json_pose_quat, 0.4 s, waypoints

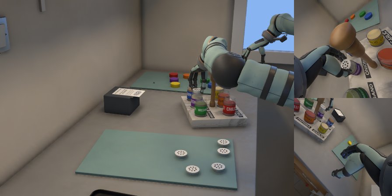R 631 -240 146, 0 0 -100, 80 61 0, 54, tips 13 6 105, 20 72 105, 5 73 105. L 663 108 108, 1 -1 -100, -97 26 -1, 33, tips 13 -16 105, 20 -62 106, 6 -63 105. Base. Camera -95 1113 530, 67 -65 -35, -70 -72 -1
{"right": {"position": [0.631, -0.240, 0.146], "rotation": [0.001, 0.444, 0.896, 0.002], "gripper": 0.054, "thumb": [0.013, 0.006, 0.105], "index": [0.020, 0.072, 0.105], "middle": [0.005, 0.073, 0.105]}, "left": {"position": [0.663, 0.108, 0.108], "rotation": [0.002, -0.609, 0.793, -0.005], "gripper": 0.033, "thumb": [0.013, -0.016, 0.105], "index": [0.020, -0.062, 0.106], "middle": [0.006, -0.063, 0.105]}, "base": [0.000, 0.000, 0.000]}

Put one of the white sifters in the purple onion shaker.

{"right": {"gripper": 0.055, "thumb": [0.013, 0.005, 0.105]}, "left": {"position": [0.663, 0.108, 0.109], "rotation": [0.002, -0.606, 0.795, -0.005], "gripper": 0.039, "thumb": [0.013, -0.013, 0.105], "index": [0.020, -0.065, 0.106], "middle": [0.006, -0.066, 0.106]}, "base": [0.000, 0.000, 0.001]}
